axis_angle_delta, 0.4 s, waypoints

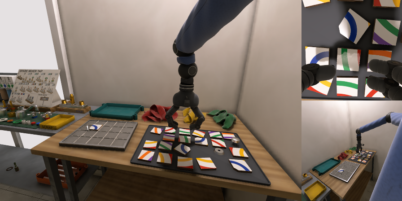R 797 -364 74, -1 0 -100, -35 94 1, 51, tips 0 -37 160, 15 36 162, -15 36 162. Base. Camera 225 -571 390, 79 54 -29, 56 -83 -1

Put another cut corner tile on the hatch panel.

position: 2.6 -7.1 -3.6; rotation: -0.22 -0.48 -0.85 1.2; gripper: 5.0; thumb: 0.0 0.0 0.0; index: 0.0 0.0 0.0; middle: 0.0 0.0 0.0
base: 0.0 0.0 0.0
